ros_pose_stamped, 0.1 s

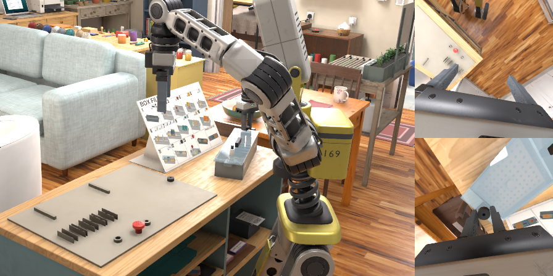R 97 -768 98, 0 0 -100, 73 68 0, 28. L 392 242 511, 0 0 -100, 0 100 0, 110. Base. Camera 303 1457 878, -1 -94 -35, -100 0 5
right_pose: {position: {x: 0.0973, y: -0.7677, z: 0.0977}, orientation: {x: 0.398, y: 0.917, z: -0.001, w: 0.001}}
right_gripper: {position: 0.0277}
left_pose: {position: {x: 0.3918, y: 0.2424, z: 0.5114}, orientation: {x: 0.002, y: 1.000, z: 0.001, w: 0.000}}
left_gripper: {position: 0.1100}
base: {forward: 0.0000, left: 0.0000, turn_left: 0.000}

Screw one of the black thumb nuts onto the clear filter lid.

right_gripper: {position: 0.0409}
left_pose: {position: {x: 0.3917, y: 0.2423, z: 0.5113}, orientation: {x: 0.002, y: 1.000, z: 0.001, w: 0.000}}
